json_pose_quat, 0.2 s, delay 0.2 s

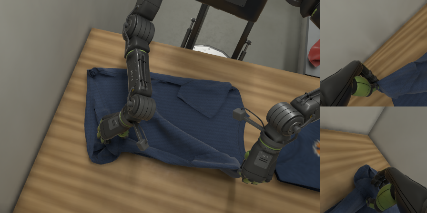R 658 -120 53, -1 0 -100, 64 -77 -1, 36, tips 15 22 124, 21 72 125, 4 72 125, -12 72 121, -28 75 109. L 591 286 157, 0 0 -100, -100 -7 0, 0, tips 16 -40 125, 22 -53 127, 6 -49 126, -12 -47 121, -28 -49 109. Base. Camera 813 120 970, -33 -16 -93, -45 89 1
{"right": {"position": [0.658, -0.120, 0.053], "rotation": [0.002, -0.941, -0.339, 0.003], "gripper": 0.036, "thumb": [0.015, 0.022, 0.124], "index": [0.021, 0.072, 0.125], "middle": [0.004, 0.072, 0.125], "ring": [-0.012, 0.072, 0.121], "little": [-0.028, 0.075, 0.109]}, "left": {"position": [0.591, 0.286, 0.157], "rotation": [0.001, -0.731, 0.682, 0.001], "gripper": 0.000, "thumb": [0.016, -0.040, 0.125], "index": [0.022, -0.053, 0.127], "middle": [0.006, -0.049, 0.126], "ring": [-0.012, -0.047, 0.121], "little": [-0.028, -0.049, 0.109]}, "base": [0.000, 0.000, 0.000]}

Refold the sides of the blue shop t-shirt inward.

{"right": {"position": [0.658, -0.120, 0.028]}, "left": {"thumb": [0.020, -0.078, 0.105], "index": [0.019, -0.029, 0.115], "middle": [0.005, -0.037, 0.120]}}
